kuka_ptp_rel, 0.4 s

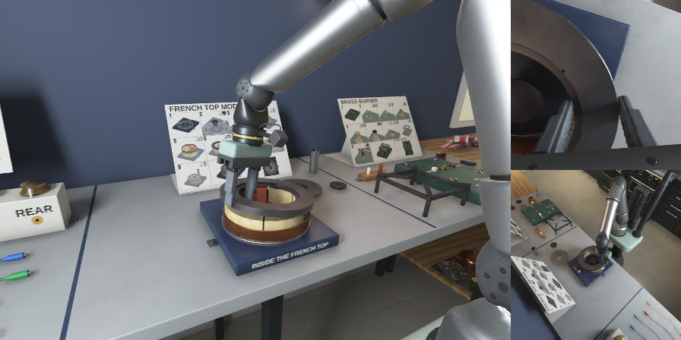R joints 15 20 41 110 -2 53 5, 453 190 979, -7 18 -98, -33 92 20, 45. Torso joints 474. Base. Camera -40 387 1236, 85 -40 -34, -43 -90 1

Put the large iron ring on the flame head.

PTP_REL {A1 -7.15, A2 1.09, A3 -3.71, A4 1.32, A5 -8.89, A6 -2.44, A7 8.99}
GRIP(30.2)
